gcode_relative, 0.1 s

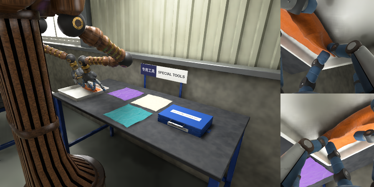R 464 240 59, 33 11 -94, 89 29 34, 0, tips 0 -11 182, 115 0 177, 0 7 183, -116 0 177. L 470 440 50, 34 5 -94, -93 -14 -34, 0, tips 0 13 178, 128 0 172, 0 -5 173, -116 0 177. Base. Camera -353 -1090 579, 69 63 -36, 68 -74 1

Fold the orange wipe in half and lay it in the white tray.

T1 G91 G1 X-5.2 Y-0.5 Z-4.7 A0.0 B0.0 C0.0 S0.6
T2 G91 G1 X-4.9 Y-0.5 Z-3.9
